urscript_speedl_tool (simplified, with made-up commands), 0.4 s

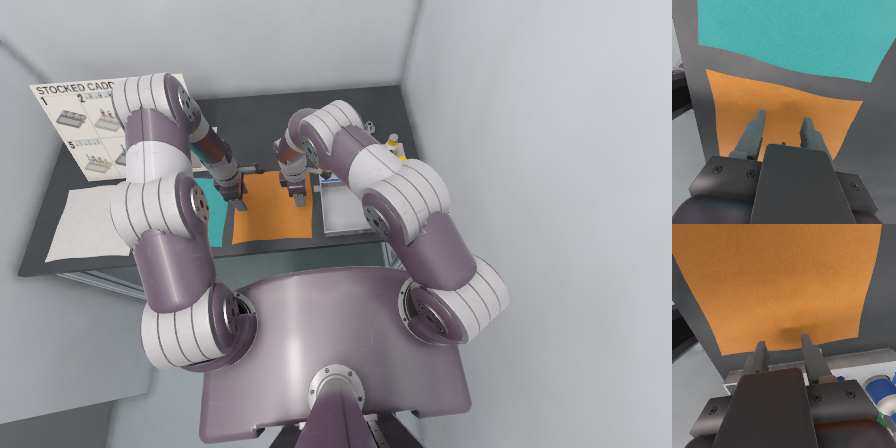R -111 801 453, 0 100 -1, -10 1 100, 48. L -291 799 438, 0 100 -1, -9 1 100, 51. Base. Head -6 66. Camera 854, 0 91 41, 100 0 0

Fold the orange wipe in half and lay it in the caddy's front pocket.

right: speedl(in_tool([0.001, 0.001, 0.001, 0.00, 0.00, 0.00]), a=5)
right: rq_move(125)
left: speedl(in_tool([-0.003, 0.000, 0.003, 0.00, 0.00, 0.00]), a=5)
left: rq_move(117)
set_base([0.000, 0.000, 0.000])
set_head([0.00, 0.00])
